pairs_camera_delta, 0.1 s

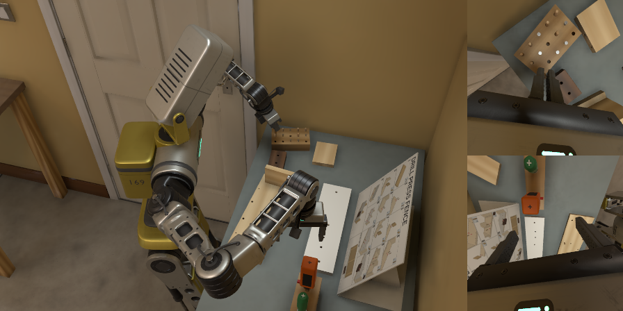R 175 215 1341, 5 69 72, -100 1 6, 104. L 161 -109 1918, 38 51 77, 44 63 -64, 6. Base. Camera 1445, -5 -69 -73

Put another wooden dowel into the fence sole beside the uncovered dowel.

R: position x=+0 y=+0 z=+0 | L: position x=+12 y=+5 z=-42 rotation rx=-0.8 ry=+0.5 rz=+2.4 grip=-6 | base forward=+0 left=+0 turn_left=+0.0
